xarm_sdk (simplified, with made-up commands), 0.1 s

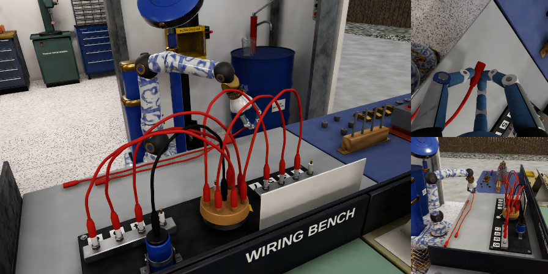R 321 327 83, 6 46 -89, 97 19 17, 9, tips 0 -18 145, 8 7 145, -3 8 142. Base. Camera 1258 -283 592, -82 36 -45, 42 91 -4
arm.set_servo_cartesian([321.4, 327.3, 82.7, 169.2, -25.4, 106.0])
arm.set_gripper_position(52)
arm.move_thumb(0.0, -18.4, 145.3)
arm.move_index(7.7, 6.8, 144.5)
arm.move_middle(-3.4, 7.7, 141.8)
base.move(0.0, 0.0, 0.0)

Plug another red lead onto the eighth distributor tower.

arm.set_servo_cartesian([344.7, 298.6, 102.1, 165.6, -18.6, 113.3])
arm.set_gripper_position(101)
arm.move_thumb(0.0, 11.5, 126.3)
arm.move_index(-15.4, -15.2, 120.5)
arm.move_middle(13.6, -13.3, 122.8)
base.move(-0.1, 0.0, 0.0)
